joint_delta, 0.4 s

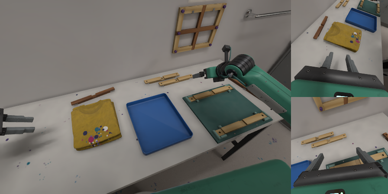R joints 19 65 -11 116 -130 68 31, 613 -449 148, 72 0 -70, 0 -100 -1, 110. L joints 48 88 -56 117 123 -50 125, 488 347 142, 27 -69 -68, -93 -37 1, 43. Torso joints 580. Base. Camera 133 -16 572, 67 -16 -72, -22 -97 0

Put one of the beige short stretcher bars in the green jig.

R497501502500502498500500 L500500500502498500503500 B511546499
